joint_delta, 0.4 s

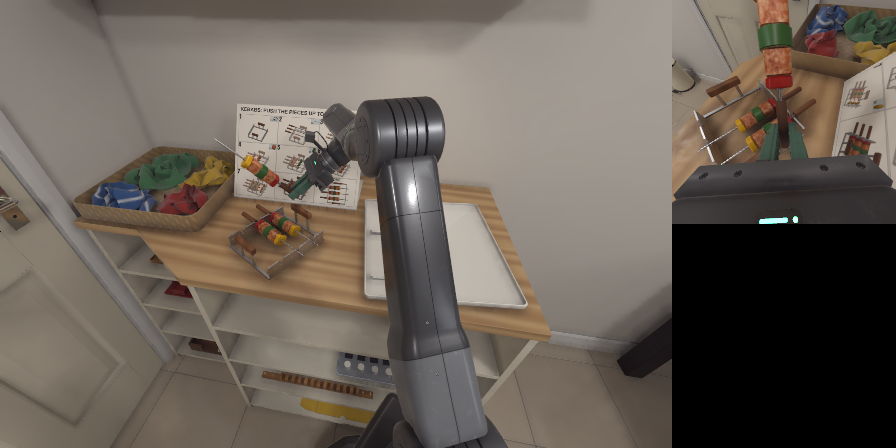R joints -52 50 47 51 85 82, 350 588 226, -61 47 -63, 59 81 3, 13. Torso joints 380. Base. Head 40 39. Camera -102 57 673, 60 49 -63, 64 -77 0

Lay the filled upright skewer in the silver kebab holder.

R387564329277670396487 B500500500 E500500
